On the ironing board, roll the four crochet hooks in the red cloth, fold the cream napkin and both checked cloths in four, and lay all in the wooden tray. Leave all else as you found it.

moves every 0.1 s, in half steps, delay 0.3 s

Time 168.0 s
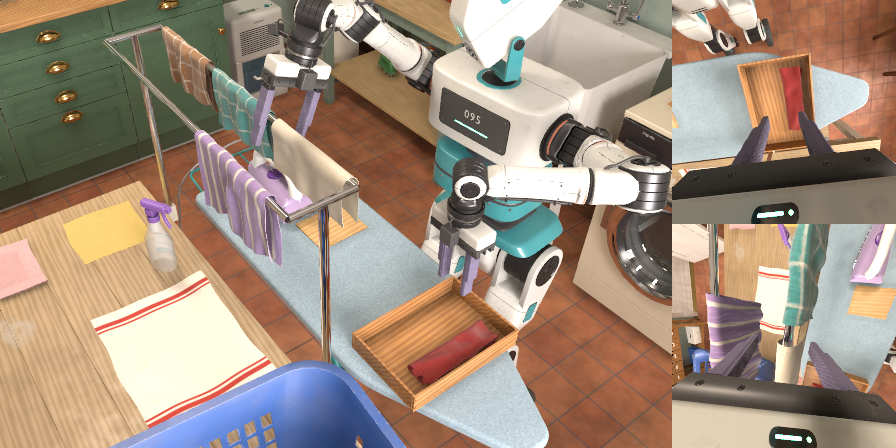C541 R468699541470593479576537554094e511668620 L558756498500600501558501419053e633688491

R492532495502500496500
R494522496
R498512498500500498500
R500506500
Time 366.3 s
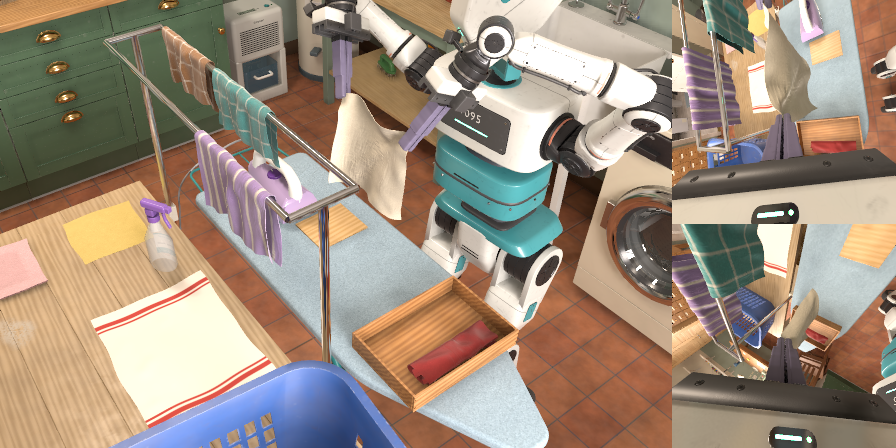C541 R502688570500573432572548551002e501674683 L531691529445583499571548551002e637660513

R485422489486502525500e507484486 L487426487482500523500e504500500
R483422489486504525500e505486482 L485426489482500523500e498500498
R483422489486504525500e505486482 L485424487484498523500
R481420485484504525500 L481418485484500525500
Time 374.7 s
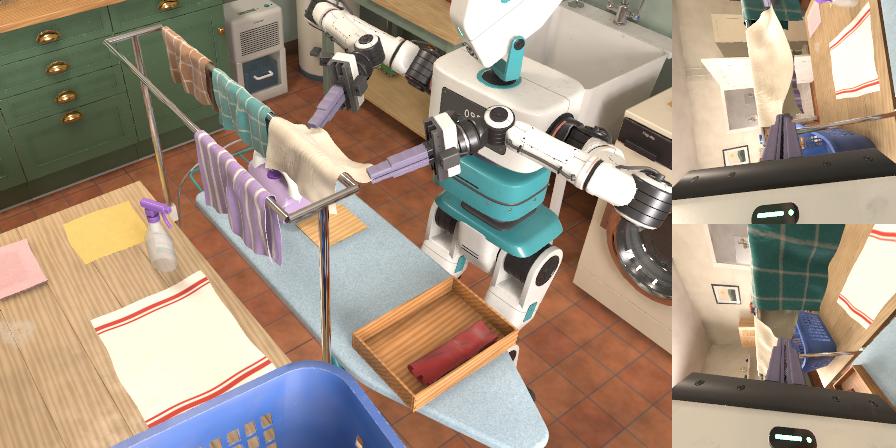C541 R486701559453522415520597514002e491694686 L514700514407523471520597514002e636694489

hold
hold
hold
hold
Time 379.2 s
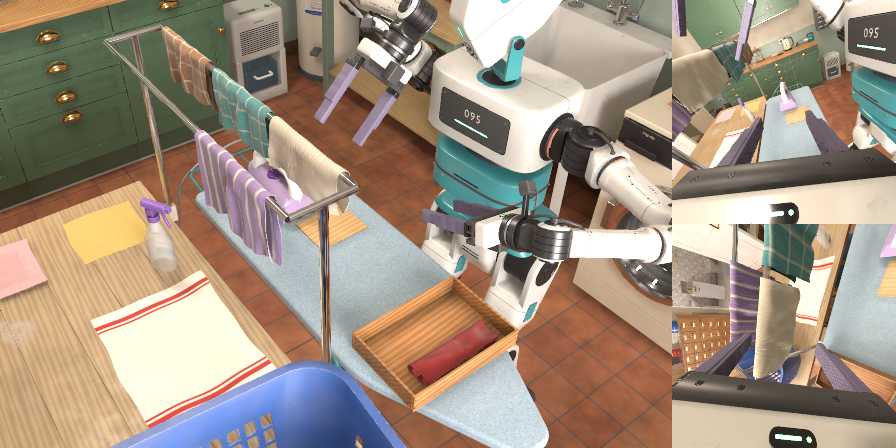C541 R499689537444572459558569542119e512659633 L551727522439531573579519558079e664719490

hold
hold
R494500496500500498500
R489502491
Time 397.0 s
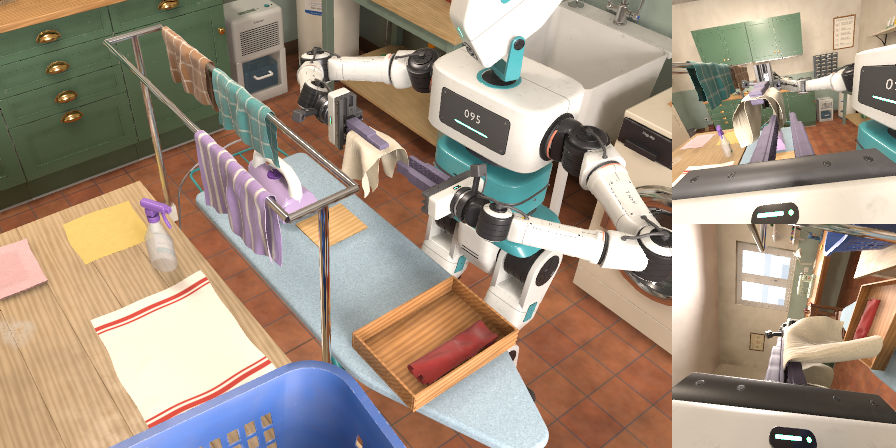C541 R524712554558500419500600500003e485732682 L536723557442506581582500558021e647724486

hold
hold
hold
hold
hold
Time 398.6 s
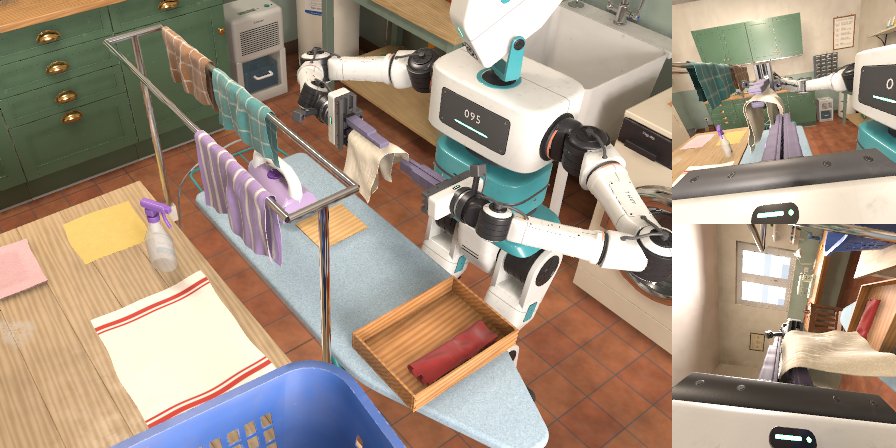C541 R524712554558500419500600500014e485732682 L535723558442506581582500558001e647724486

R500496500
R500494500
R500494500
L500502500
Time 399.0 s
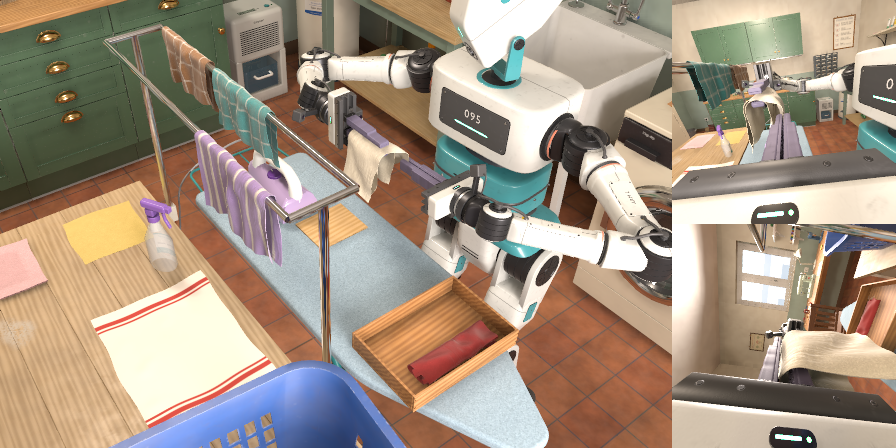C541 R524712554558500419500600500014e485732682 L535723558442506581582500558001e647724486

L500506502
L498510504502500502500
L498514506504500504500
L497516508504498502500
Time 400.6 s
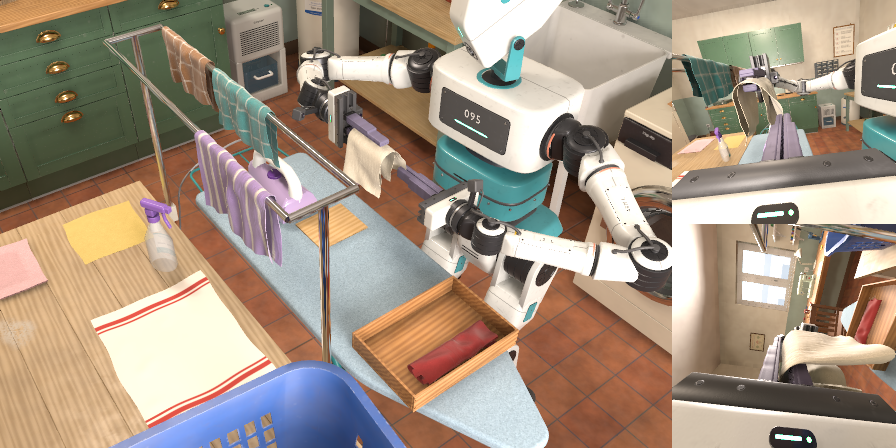C541 R524711554558500419500600500014e485732681 L534730561442499581581500558001e646732486

hold
hold
hold
hold
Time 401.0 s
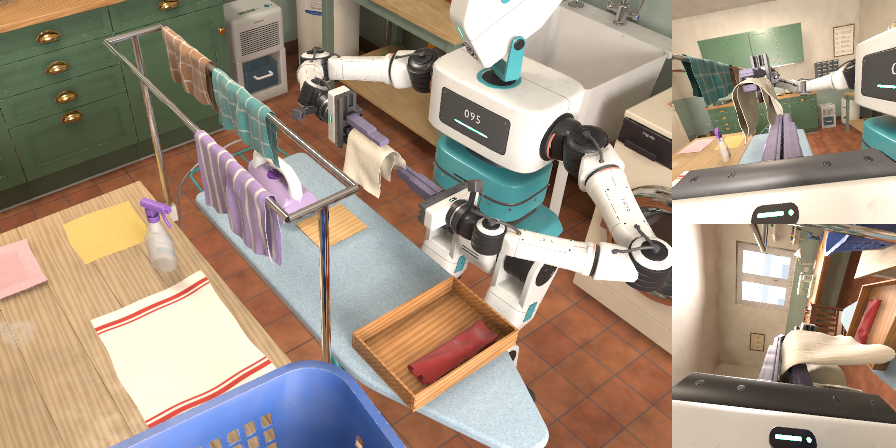C541 R524711554558500419500600500014e485732681 L534730561442499581581500558001e646732486

L502500498500500500518
L504500494
L504500496500502498500
L502500498500502498522
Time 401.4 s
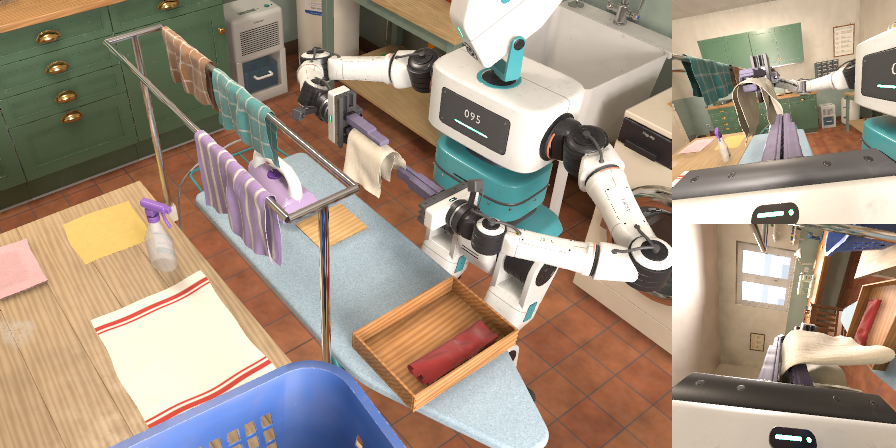C541 R524711554558500419500600500014e485732681 L534730561442499581581500558001e646732486

L504500494
L509500487500500500511
L516498473
L519498463500500500519
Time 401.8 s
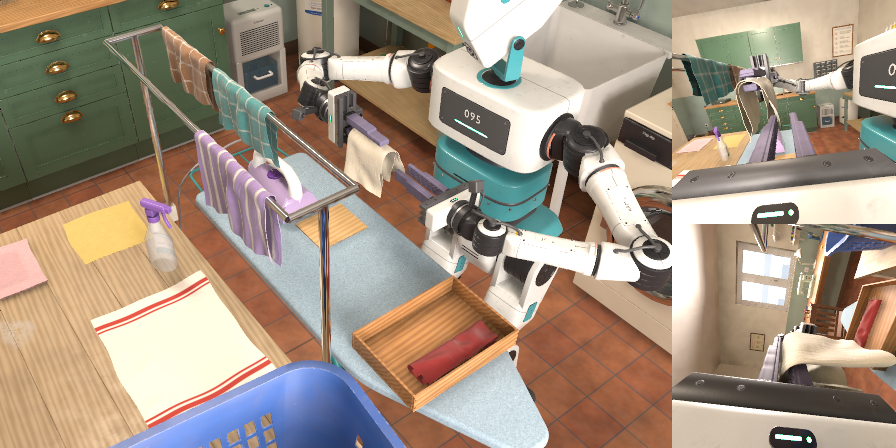C541 R524711554558500419500600500014e485732681 L535730560442500582582500558023e647731486

L506498466
L492496473500500500523
L476492474
L466492472500500500525
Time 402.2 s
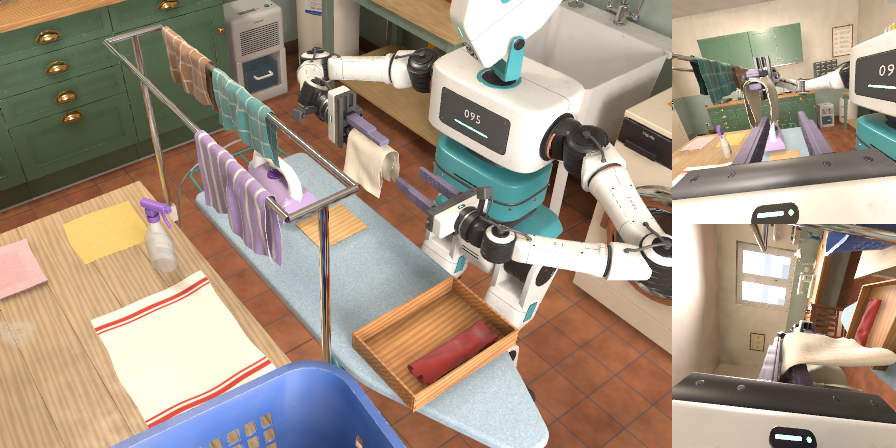C541 R524711554558500419500600500014e485732681 L539730554442500581581500558053e651730487

L466492474
L473494480
L480496497
L483498513
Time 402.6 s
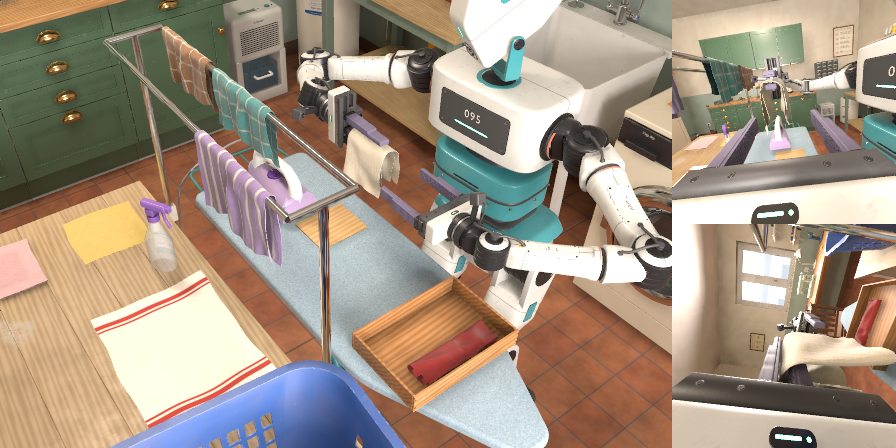C541 R524711554558500419500600500014e485732681 L533729548442500582582500558100e648730486

L478498531
L469498542
L467498548
L469500546
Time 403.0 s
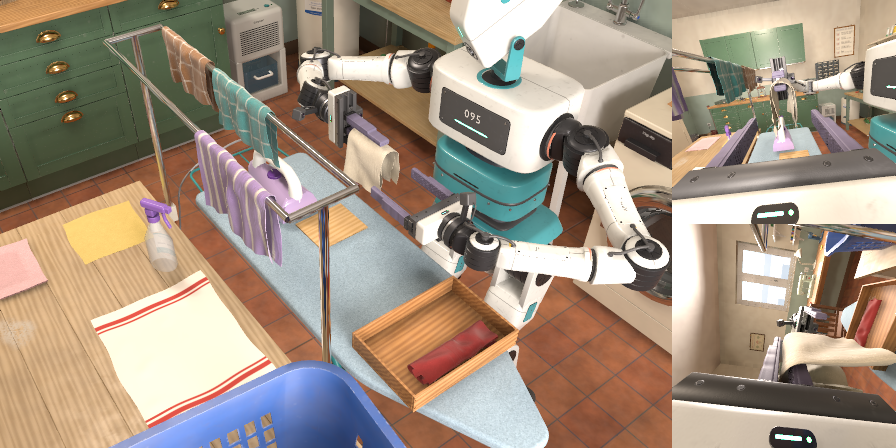C541 R524711554558500419500600500014e485732681 L529728547442500582582500558100e643730486

L478500534
L486500521
L493500510
hold
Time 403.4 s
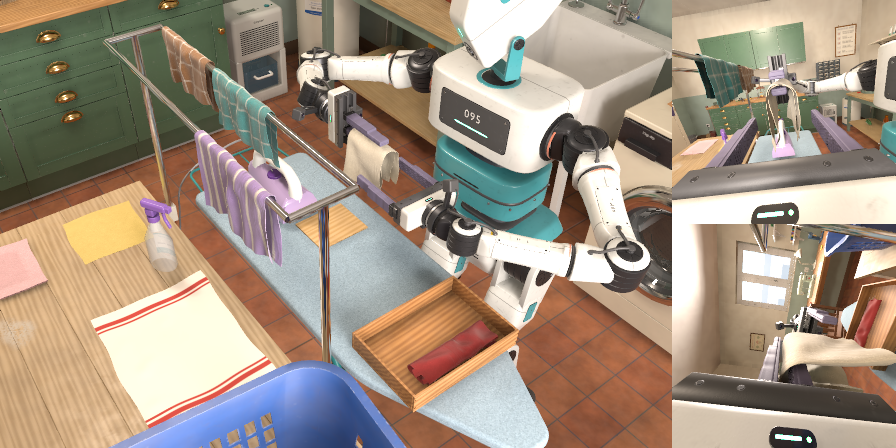C541 R524711554558500419500600500014e485732681 L521728558442500582582500558100e634731486

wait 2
L502500500500500500480
hold
L500500500
hold
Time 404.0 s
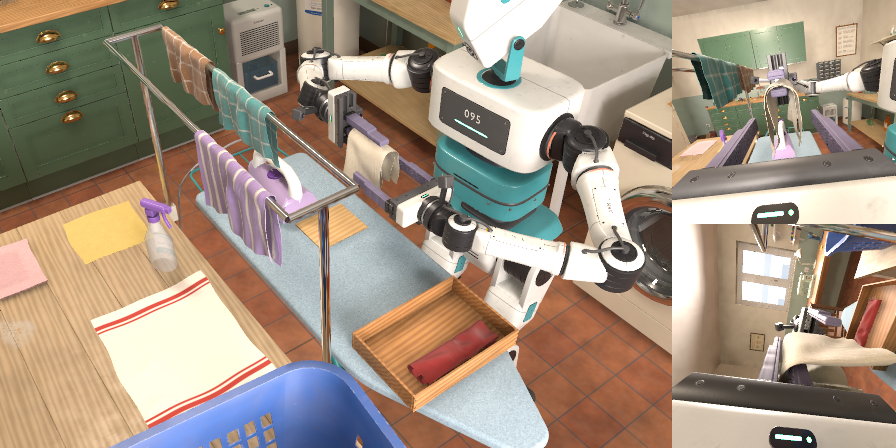C541 R524711554558500419500600500014e485732681 L520728560442500581581500558100e631731486

hold
hold
L500500500500500500480
hold
hold
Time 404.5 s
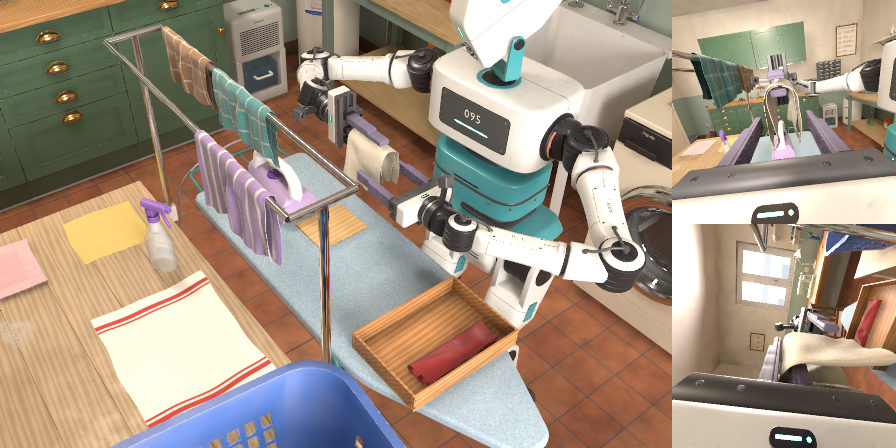C541 R524711554558500419500600500014e485732681 L520728560442500581581500558080e632731486

hold
L500500500500500500486
hold
hold
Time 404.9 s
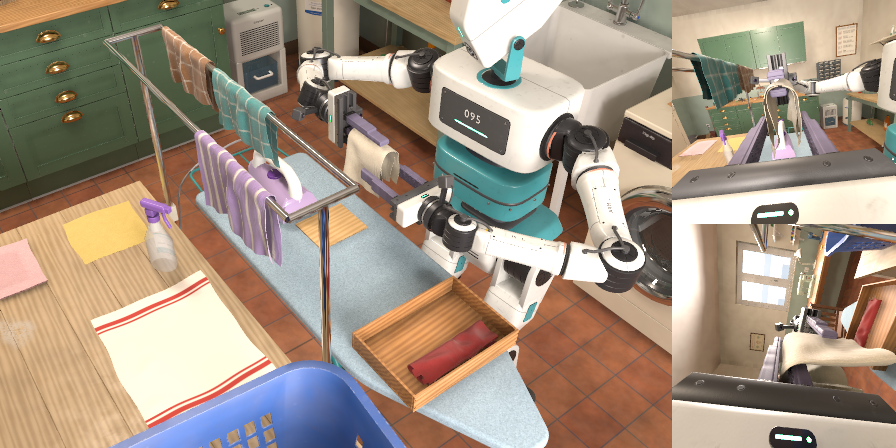C541 R524711554558500419500600500014e485732681 L520728560442500581581500558060e632731486

hold
L498500502500500500490
L498500502500500500490
L500500500500500500497
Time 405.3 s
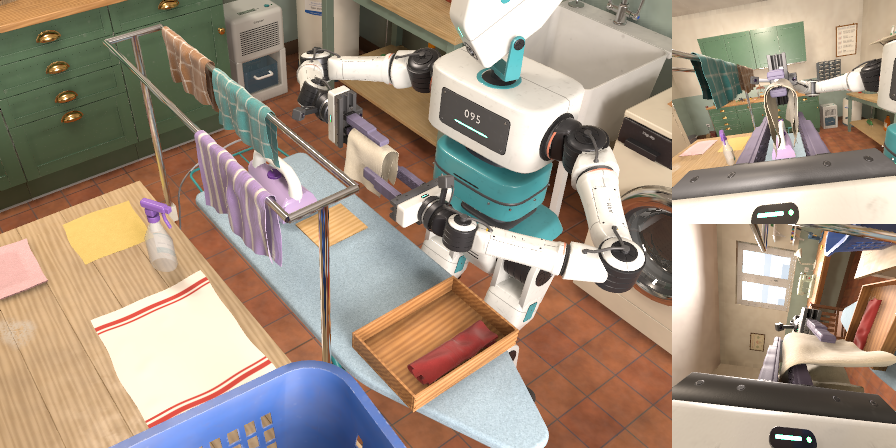C541 R524711554558500419500600500014e485732681 L520728560442500581581500558046e632731486

hold
hold
hold
hold
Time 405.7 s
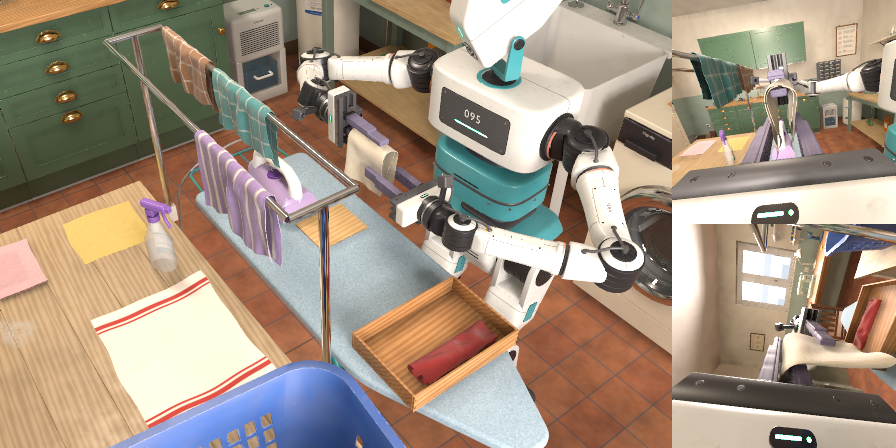C541 R524711554558500419500600500014e485732681 L520728560442500581581500558036e631731486

hold
L500500500500500500490
hold
hold
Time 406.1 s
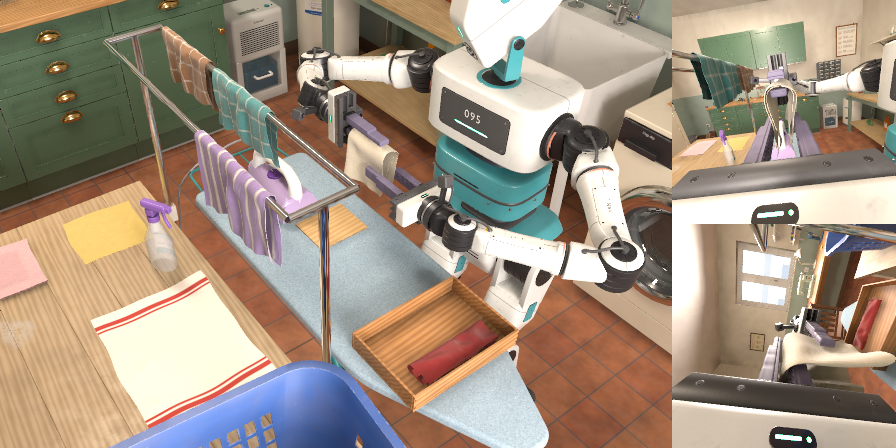C541 R524711554558500419500600500014e485732681 L520728560442500581581500558033e631731486

hold
L500500502500500500490
L500500502500500500490
hold
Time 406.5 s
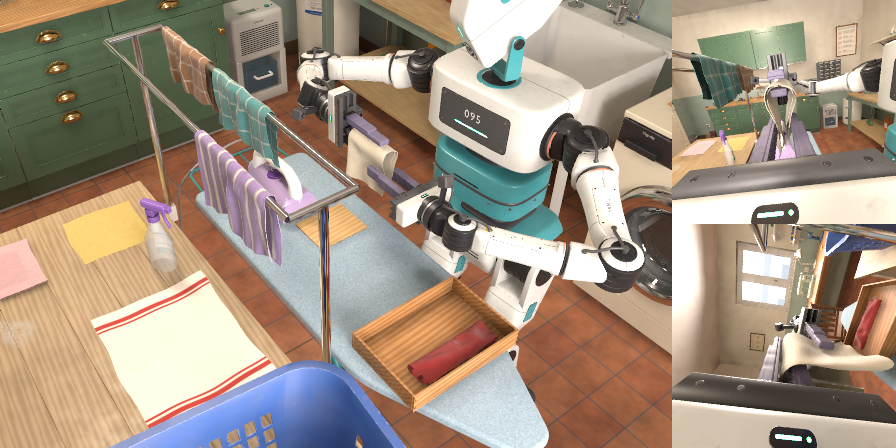C541 R524711554558500419500600500014e485732681 L520728560442500581581500558023e631731486

hold
L500500500500500500494
hold
L498500500500500500504
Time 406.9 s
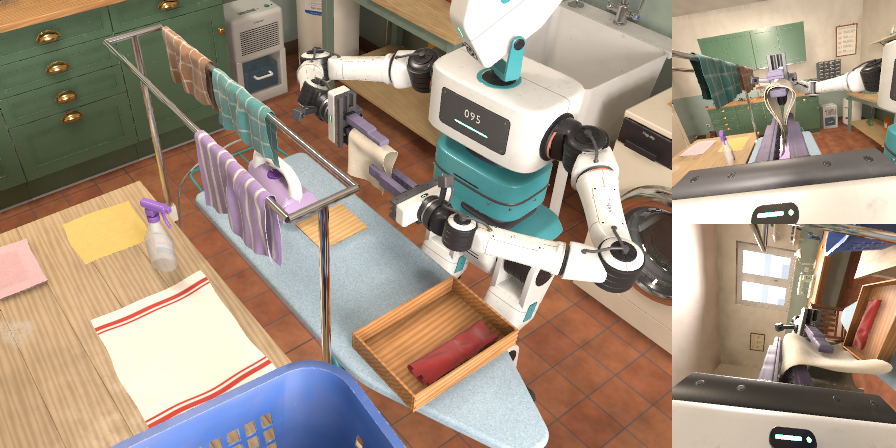C541 R524711554558500419500600500014e485732681 L520728560442500581581500558013e631731486

hold
L500500500500500500495
hold
R500500500
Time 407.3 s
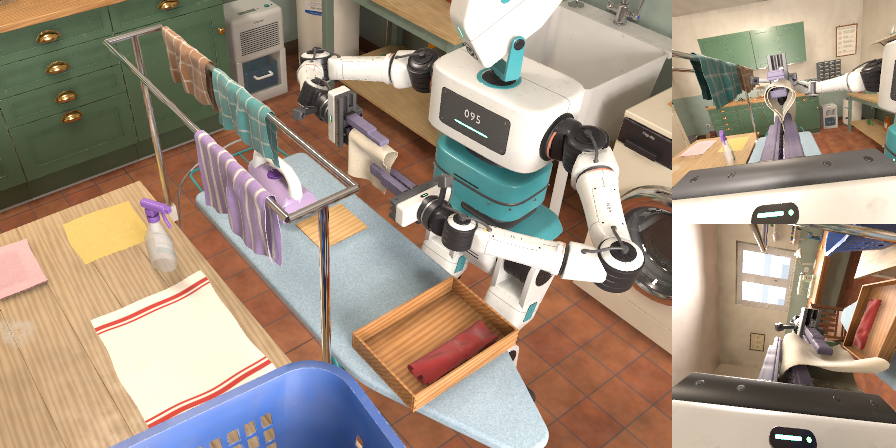C541 R524711554558500419500600500014e485732681 L520727560442500581581500558004e631731486

hold
hold
hold
hold
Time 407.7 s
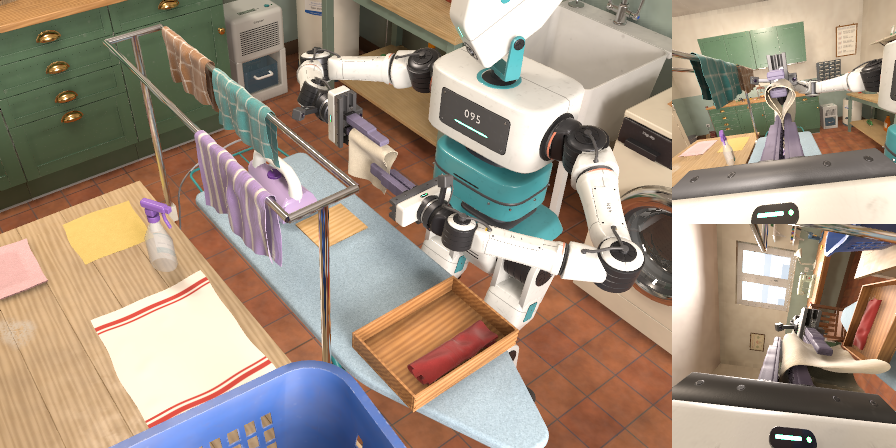C541 R524711554558500419500600500014e485732681 L520727560442500581581500558003e631731486

hold
hold
hold
hold
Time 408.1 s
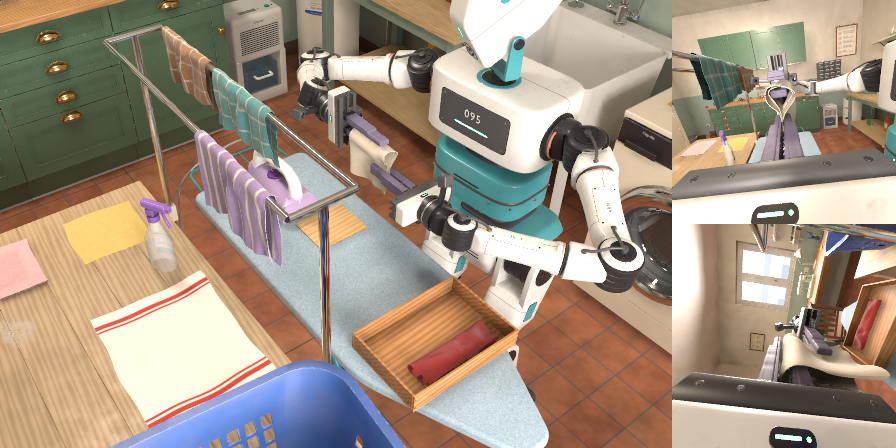C541 R524711554558500419500600500014e485732681 L520727560442500581581500558003e631731486

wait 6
R496500506
R491498511500500500507
R484498523 L500500502
R476498532500500500509
R469498542
R463496547500502500510
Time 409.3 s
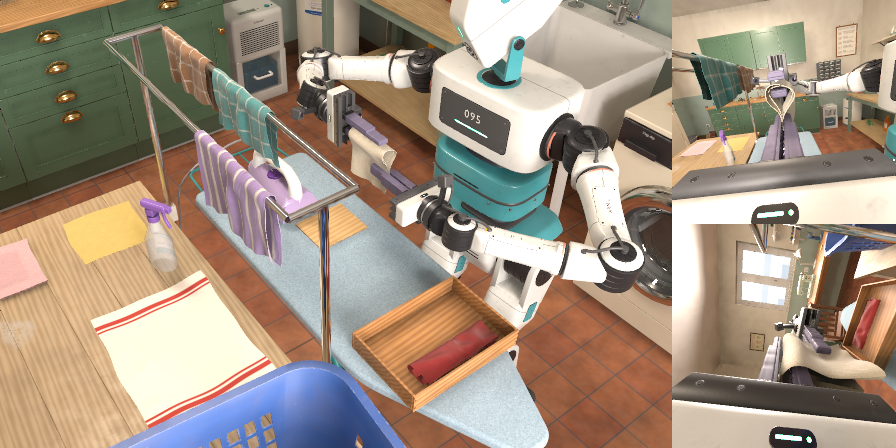C541 R523711555558500419500600500014e486732683 L520727560442500581581500558003e631731486

R462498551 L500502494
R464498550
R465498548
R467500546
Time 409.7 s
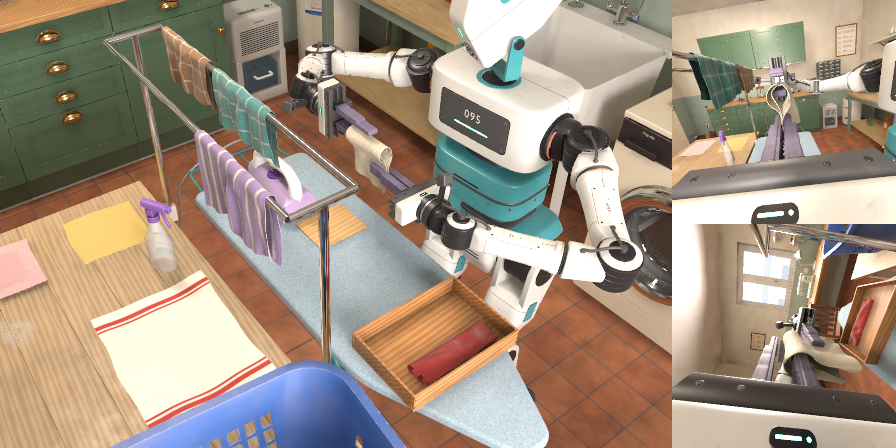C541 R517711564558500418501600500024e489730691 L519727561442500582582500558003e631731486

R471500542500498500500
R475500536
R482502525500500500503
R491500513
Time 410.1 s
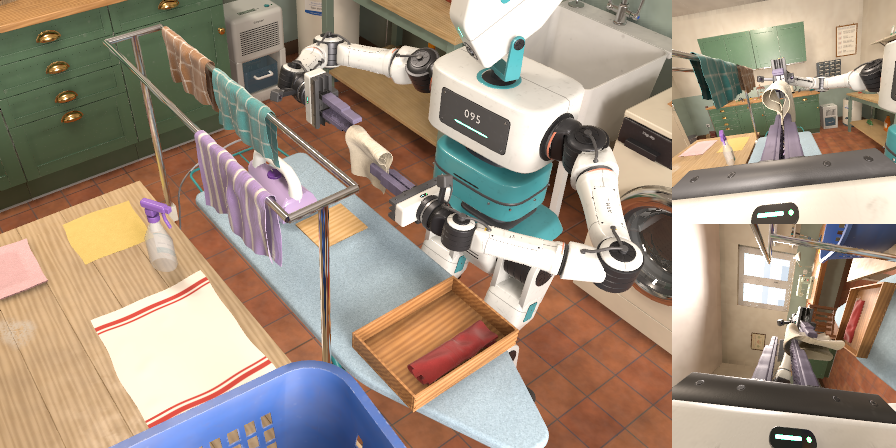C541 R509711575558500418501600500024e494727699 L519728561442500581581500558003e631731486

R496500506
hold
hold
hold
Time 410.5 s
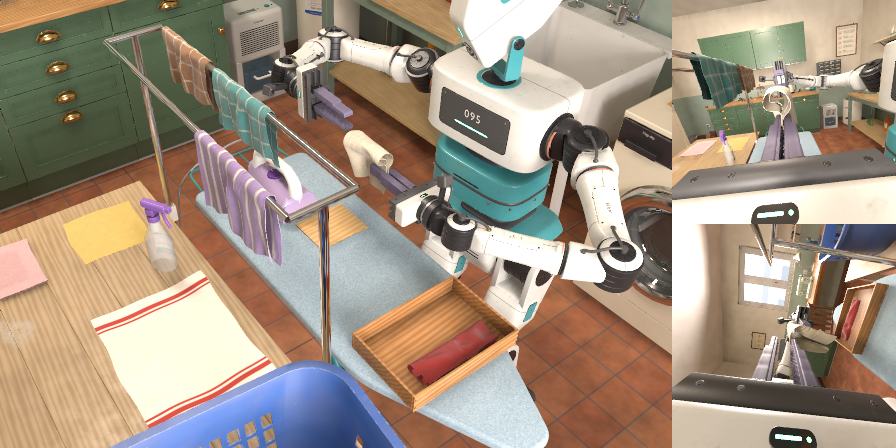C541 R505710581558500418500600500024e497725703 L519728561442500581581500558003e631731486

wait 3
L502502498496500500500
L504506494494500498500
L505510488488500493500
L507514482483500491500
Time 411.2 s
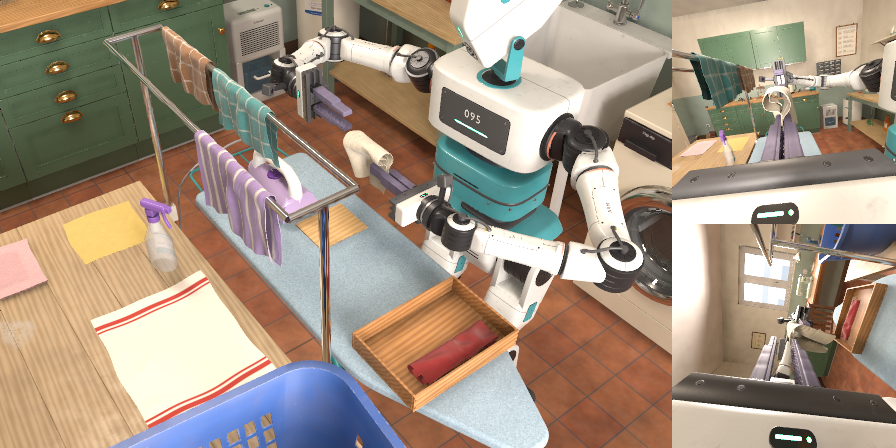C541 R505711581558500418500600500027e497725703 L519728561442500581581500558003e631731486

L510518477479498490500
L510522473477498488500
L510522473477500488500
L510522471477500488500
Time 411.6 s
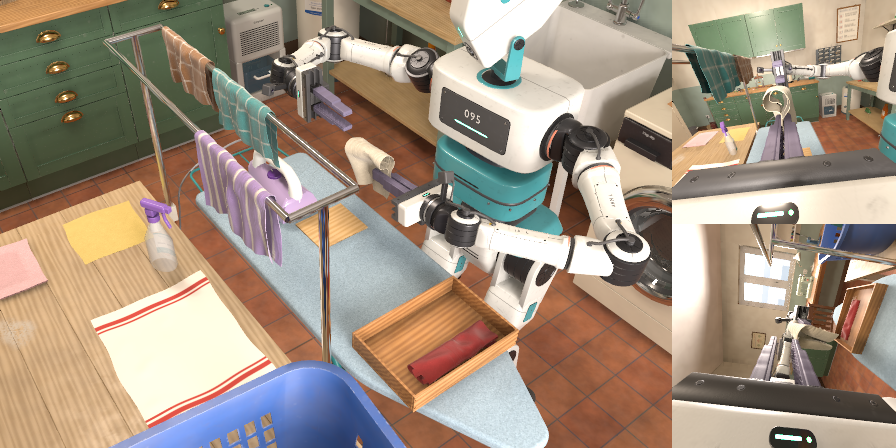C541 R505711581558500418501600500027e497725703 L521730557442511581581502558003e632726485

L510522467475498486500
L510522467475498486500
L508522467475498488500e500458504
L508524467475498488500
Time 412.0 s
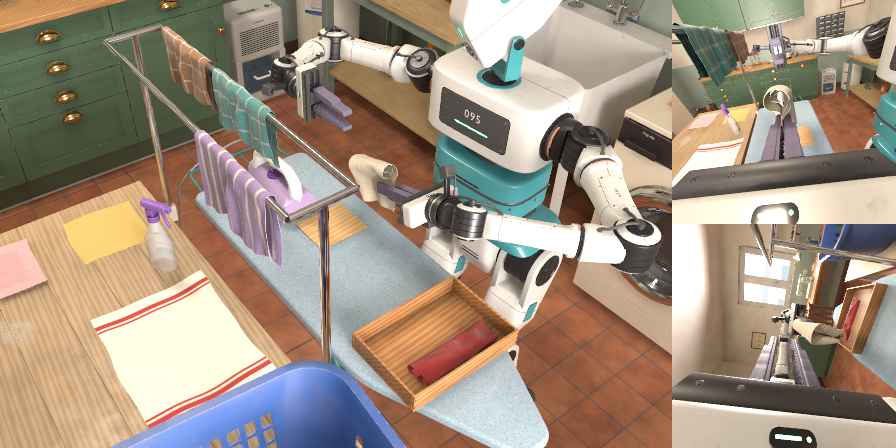C541 R505711581558500418501600500027e497725703 L523735551443531577581505558003e635718485

L509524465477500488500
L509522463477500488500
L509522463475496488500
L509522461475494490500
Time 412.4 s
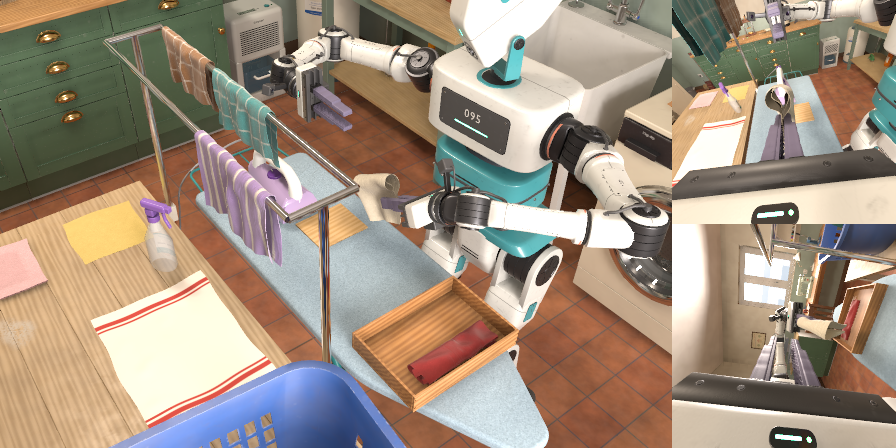C541 R505711581558500418501600500027e497725703 L526740543446550568581508558003e636709485

L509520459475496490500
L507522456475496490500
L505522454475496490500
L505520454475496490500
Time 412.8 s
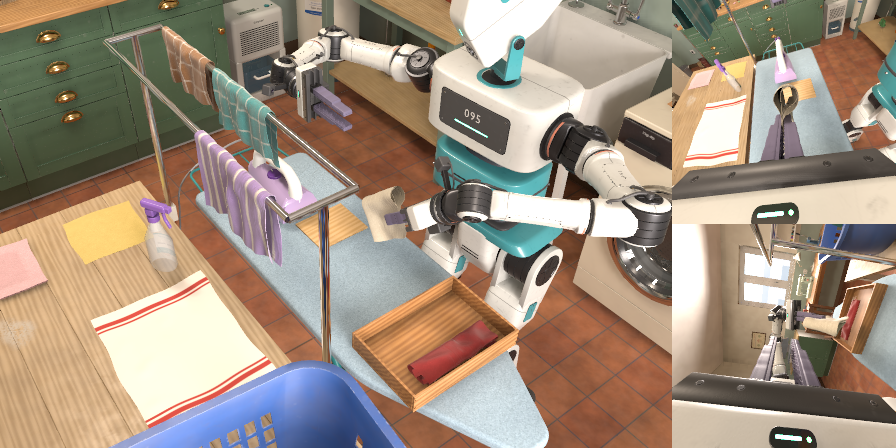C541 R505711581558500418501600500027e497725703 L527744536449564558580511558003e636703486

L507520454475494490500
L505522452475494490500
L506522450475496490500
L504522450475496490500
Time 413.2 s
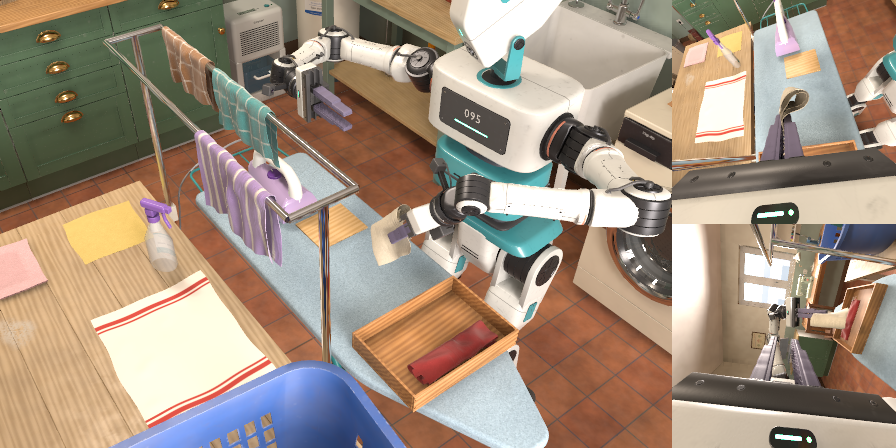C541 R505711581558500418501600500027e497725703 L529750524454579541580517558003e635698488

L503524452475494490500
L501524452475494490500
L502524450475496490500e483478509
L500526450474496492500
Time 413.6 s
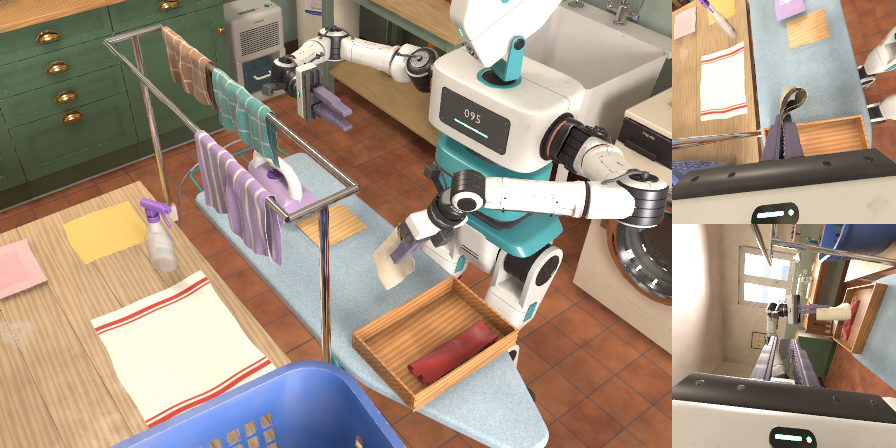C541 R505711581558500418500600500027e497725703 L530755513459588523579522557003e633694489

L496528448474494494500
L494530443474492496500
L492534443474492496500
L492536447474492496500
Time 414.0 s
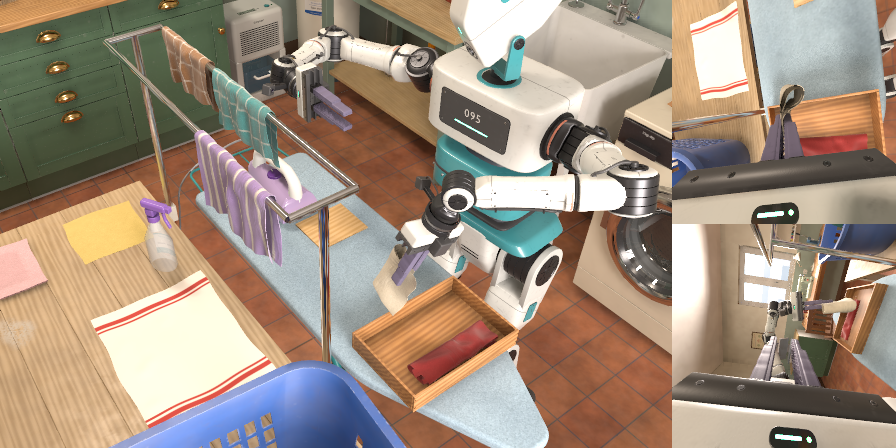C541 R505711581558500418500600500027e497725703 L530761502465594504579527556003e629690491

L495540462476492498500
L498546476480494503500
L499552490483498509500e501524490
L500556496489500513500e511546481
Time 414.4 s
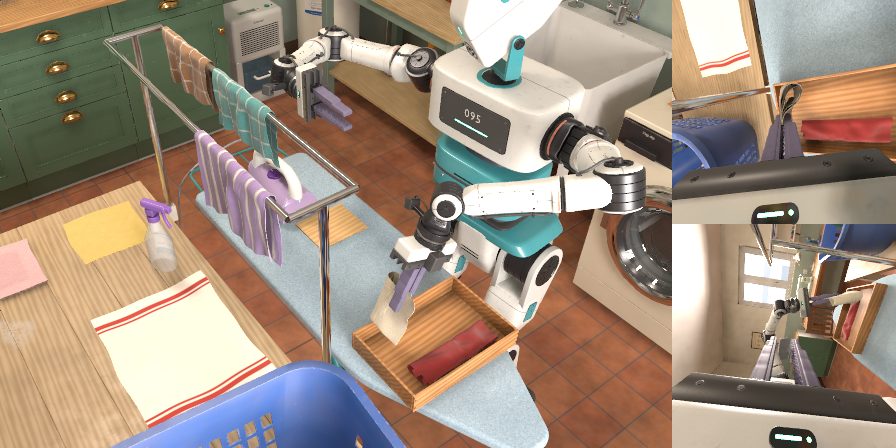C541 R505711581558500418501600500027e497725703 L529768490468593484576535554003e623689492

L502554498489500515500e520556477
L504548502487500517500e517556481
L510544507486500521500e521552485
L513540513486500523500e535574482
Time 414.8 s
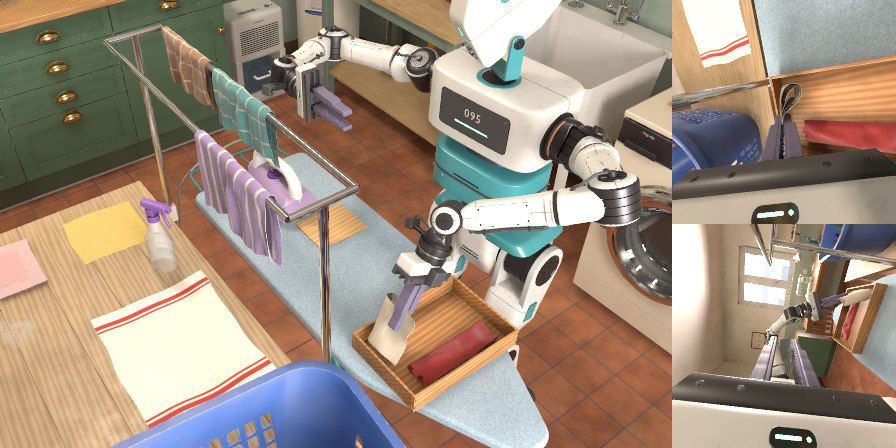C541 R505711581558500418500600500027e497725703 L529780488463589473572546551003e622694490

L515536515486502521500e545612483
Re500500500 L517534513487500519500e553626492
L521532510487500517500e552614504
L523528512489500515500e549594512
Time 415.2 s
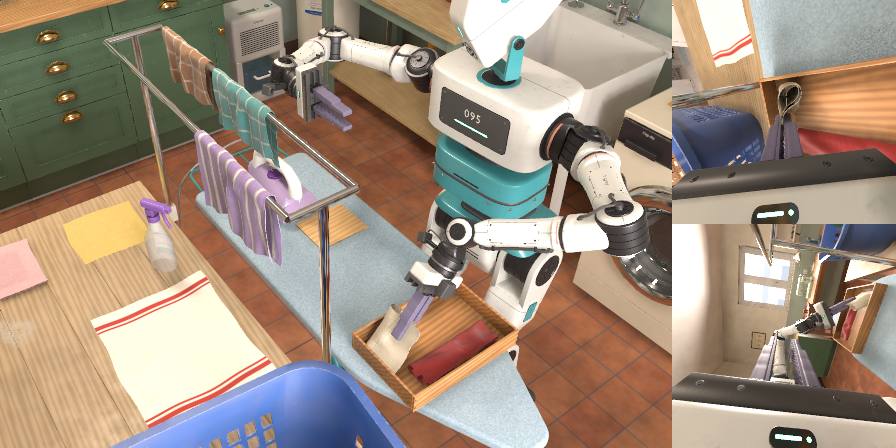C541 R505711581558500418501600500027e497725703 L531789490451580465565560547003e628708486

L517522511491500511500e535568513
L511514509493500508500e523542510
L506508504e510522507
L502504502500500502500
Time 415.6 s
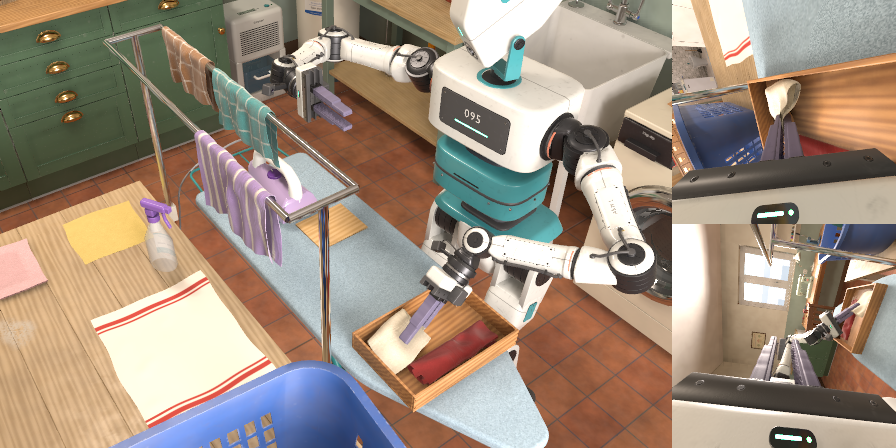C541 R505711581558500418500600500027e497725703 L536797493441569458556572540003e639733486

hold
hold
hold
hold
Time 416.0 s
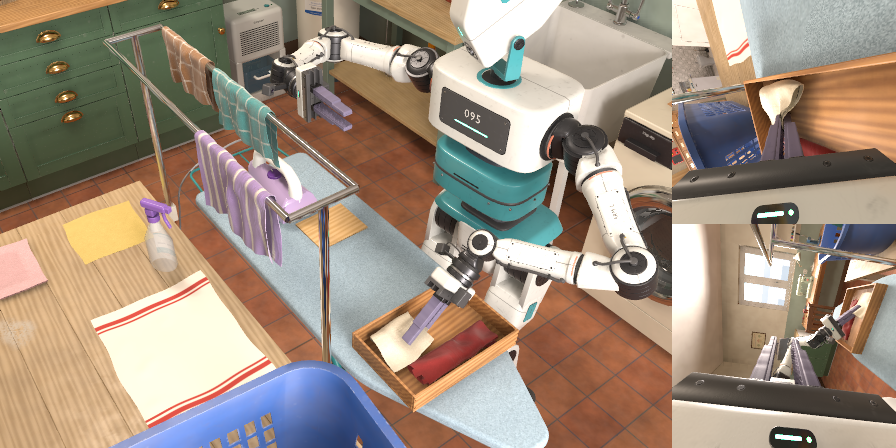C541 R505711581558500418500600500027e497725703 L537798494439566457554575539003e642739487

hold
L502500502
L504500504500500498500e506506500
L510500507e510510503
L515500511502500496500e510508503
L521500514504500496500e512506505
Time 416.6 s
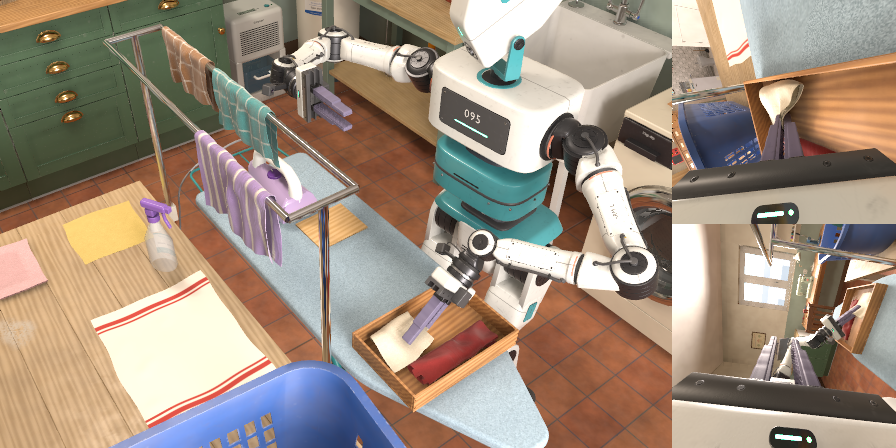C541 R505711581558500418501600500027e497725703 L537798494439567457554575539003e642739487

L521500516504500494500e512506503
L519500513502500494500e508506503
L517500513502500496500e506506504
L511500509502500498500
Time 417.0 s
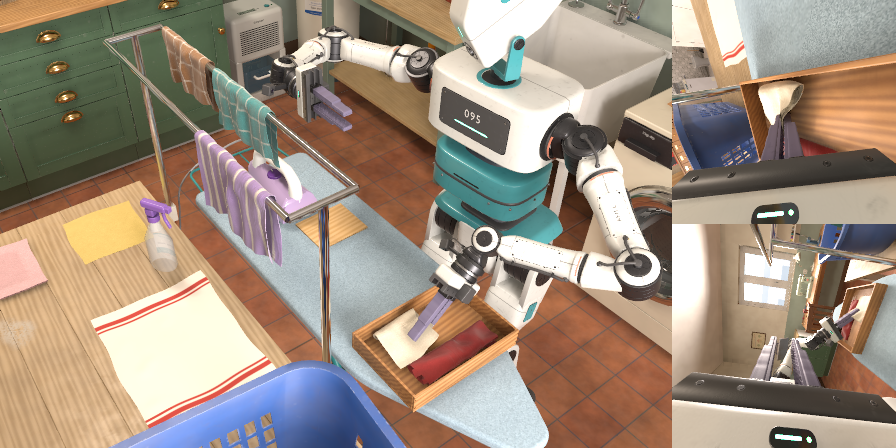C541 R505711581558500418500600500027e497725703 L541798497441570458557572540003e645740488

L508500505
hold
hold
hold
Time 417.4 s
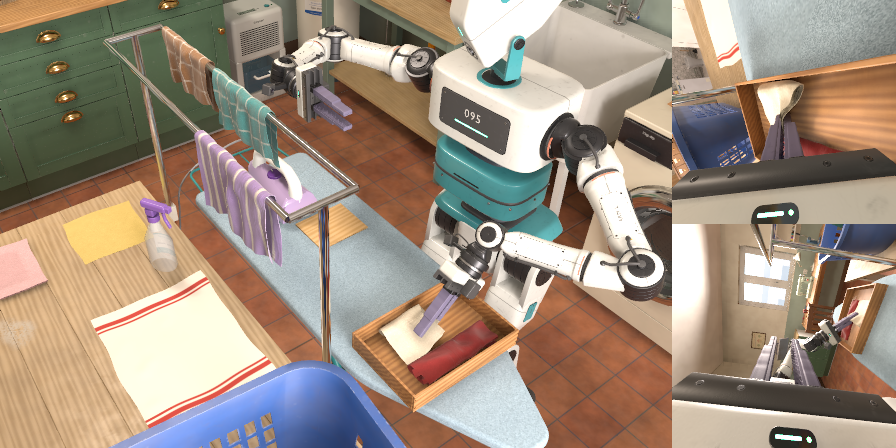C541 R505711581558500418500600500027e497725703 L544798499443572460558570542003e646741489

L500500500500500498517
L502500500
L502500500500498500500
L502500502
L504500504
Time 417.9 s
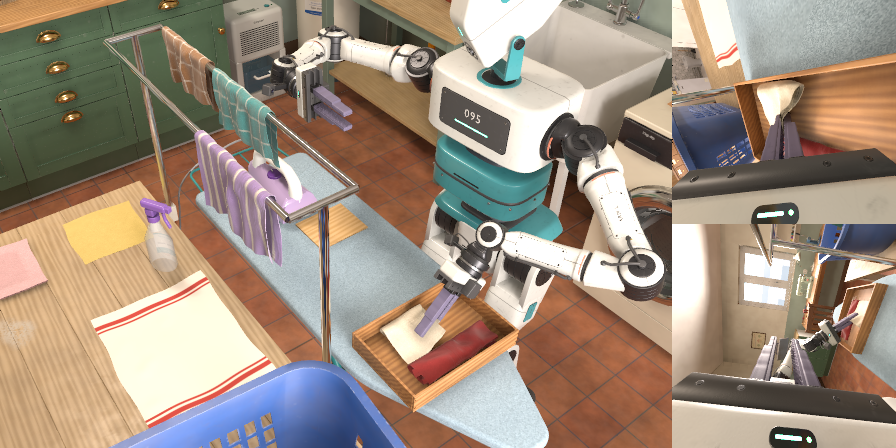C541 R505711581558500418501600500027e497725703 L544798499444572460559569542003e646741489

L510500507500500500519
L519498513502500498500
L527496520
L534492524504500494500
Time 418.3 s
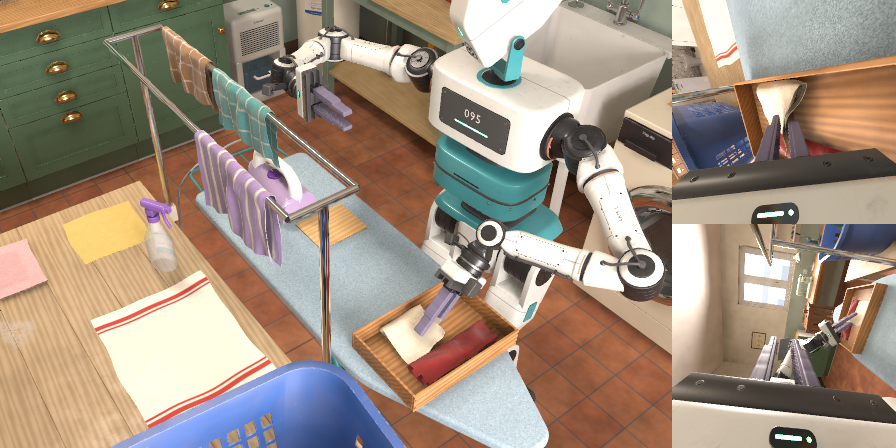C541 R505711581558500418501600500027e497725703 L545798500444572459559569542014e646741489

L540488529507500490500
L532480524509502489500
L521476518511502487504
L509470511517502485500
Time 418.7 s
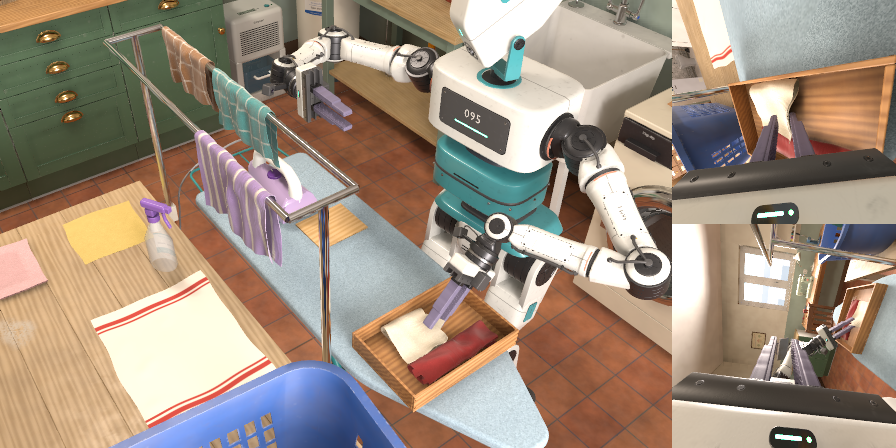C541 R505711581558500418500600500027e497725703 L552797505447575461561566544022e649741489

L502464506521504485506
L498458504521506485500e495464492
L498454506521506485500e489462491
L496450506521504485500e485468491
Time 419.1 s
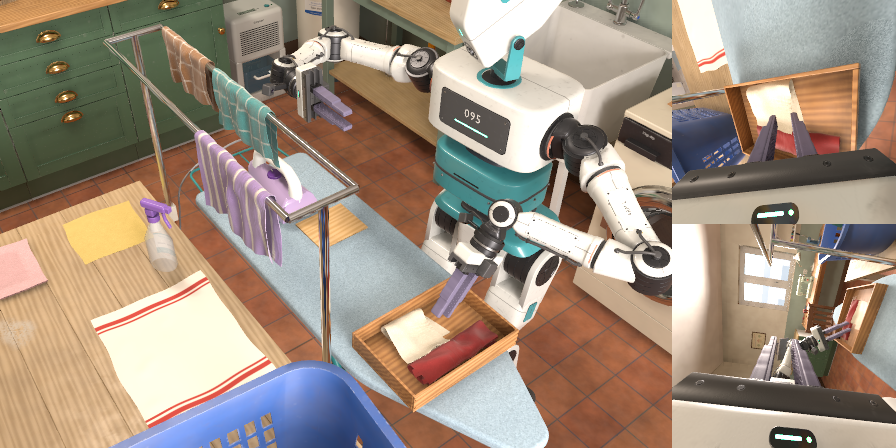C541 R505711581558500418501600500027e497725703 L556791508454584471568554549028e650736488

L496452506521504487504e482478495
L496454506521504489500
L496454506519504491503
L492454505517502493500
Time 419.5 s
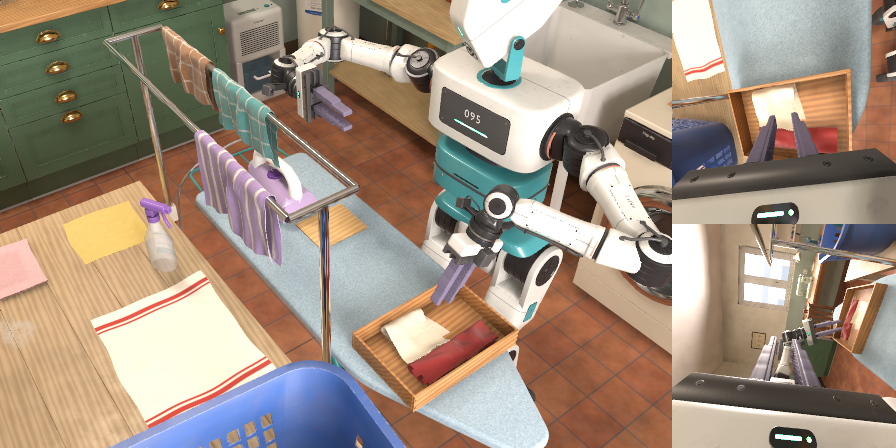C541 R505711581558500418501600500027e497725703 L555780509462592487575539554032e648728486

L490456503515502493500
L490456501515502493500
L490456501514502495504
L490460503512502495500
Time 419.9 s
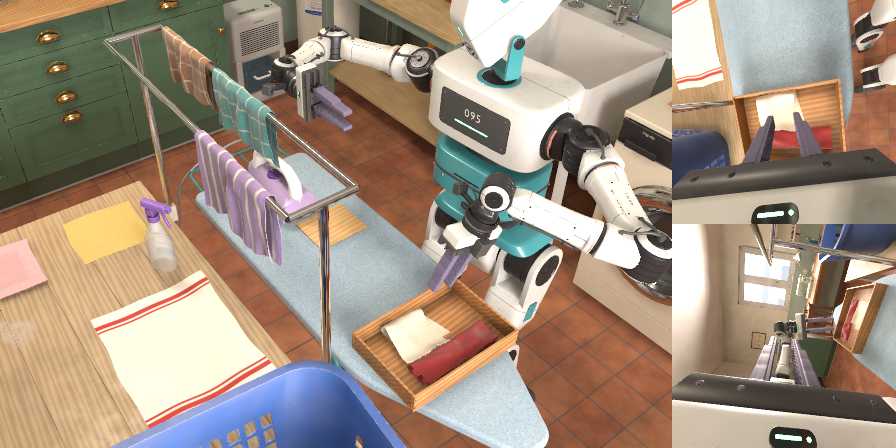C541 R505711581558500418501600500027e497725703 L553770510468595501578526557035e644725485

L490466503510502497500
L494476502508502497500
L496486500506500498500
L498494500
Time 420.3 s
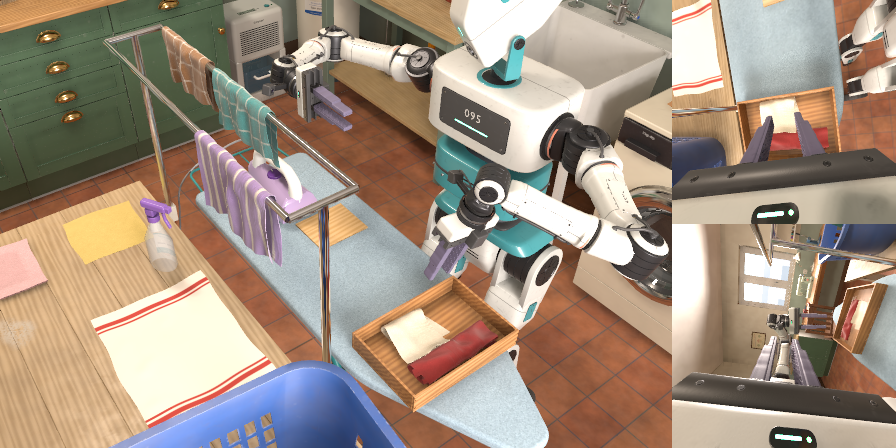C541 R505711581558500418500600500027e497725703 L551760511472595511580517557039e638722485

hold
hold
hold
R498498502502502500500 L502508498500500498500
